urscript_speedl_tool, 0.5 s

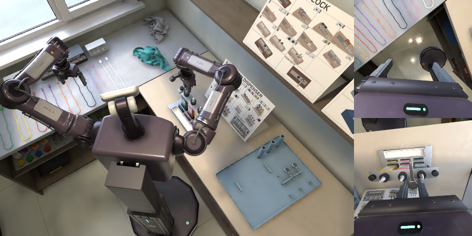R -12 1172 898, 0 100 -1, -53 1 85, 24. L -605 1011 847, 0 100 0, 99 0 -13, 110. Base. Camera 2190, -5 86 52, 100 6 0

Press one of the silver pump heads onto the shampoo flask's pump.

speedl(in_tool([-0.019, 0.056, 0.037, 0.00, 0.00, 0.01]), a=5) # right
rq_move(255) # right
speedl(in_tool([0.000, 0.001, 0.000, 0.00, 0.00, 0.00]), a=5) # left
rq_move(0) # left
set_base([0.000, 0.000, 0.000])
